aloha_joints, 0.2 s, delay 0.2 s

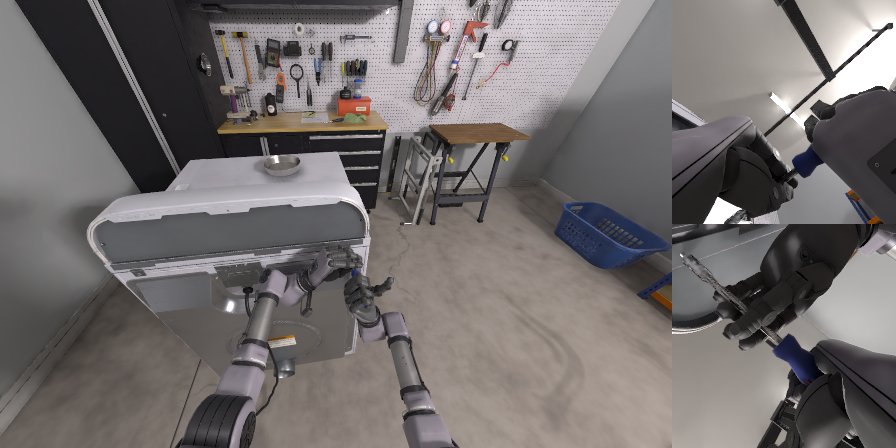R joints 32 -6 53 163 -93 87, 563 -89 962, 3 -42 91, -2 91 42, 19, tips 7 8 123, 22 41 66, 5 42 70, -11 34 58, -27 35 53. L joints 47 -5 46 122 -77 -95, 638 -60 908, 17 -98 -3, -1 2 -100, 0, tips 11 -42 123, 20 -48 125, 5 -51 126, -10 -44 120, -29 -53 109. Torso joints 262. Base. Head 0 40. Camera 243 -1 1385, 76 0 -65, 0 -100 0
[0.820, -0.084, 0.810, 2.137, -1.346, -1.657, 0.00, 0.011, -0.042, 0.123, 0.020, -0.048, 0.125, 0.005, -0.051, 0.126, -0.010, -0.044, 0.120, -0.029, -0.053, 0.109, 0.563, -0.112, 0.924, 2.841, -1.621, 1.521, 0.19, 0.007, 0.008, 0.123, 0.022, 0.041, 0.066, 0.005, 0.042, 0.070, -0.011, 0.034, 0.058, -0.027, 0.035, 0.053, 0.262, 0.000, 0.000, 0.000, 0.001, 0.698]

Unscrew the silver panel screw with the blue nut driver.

[0.836, -0.068, 0.786, 2.144, -1.358, -1.662, 0.00, 0.011, -0.040, 0.123, 0.021, -0.050, 0.124, 0.005, -0.055, 0.126, -0.011, -0.048, 0.120, -0.031, -0.057, 0.109, 0.523, -0.108, 1.010, 2.841, -1.489, 1.575, 0.22, 0.007, 0.008, 0.123, 0.022, 0.043, 0.061, 0.005, 0.045, 0.067, -0.011, 0.038, 0.055, -0.027, 0.038, 0.049, 0.262, 0.000, 0.000, 0.000, 0.001, 0.699]
